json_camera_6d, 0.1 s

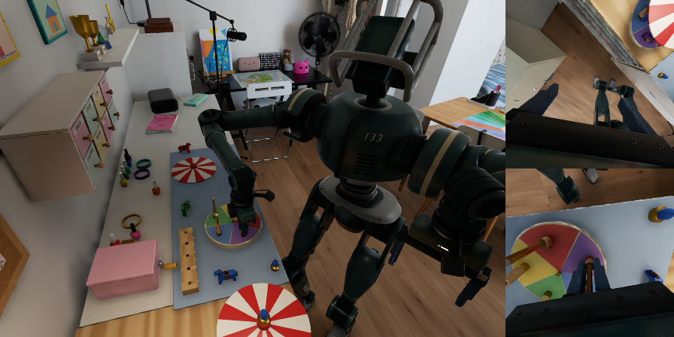R -31 198 905, 0 82 58, 36 54 -76, 15. L 329 206 528, 1 82 58, -70 -41 58, 110. Base. Camera 744, -1 -82 -58
{"right": {"position": [-0.031, 0.198, 0.905], "rotation": [0.934, -0.206, 0.291, 0.357, 0.540, -0.762], "gripper": 0.015}, "left": {"position": [0.329, 0.206, 0.528], "rotation": [-0.711, 0.410, -0.572, -0.703, -0.407, 0.583], "gripper": 0.110}, "base": [0.000, 0.000, 0.000]}

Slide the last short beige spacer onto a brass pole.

{"right": {"position": [-0.031, 0.198, 0.906], "rotation": [0.934, -0.208, 0.290, 0.357, 0.540, -0.762], "gripper": 0.028}, "left": {"position": [0.329, 0.206, 0.528], "rotation": [-0.711, 0.410, -0.571, -0.703, -0.407, 0.583], "gripper": 0.110}, "base": [0.000, 0.000, 0.000]}
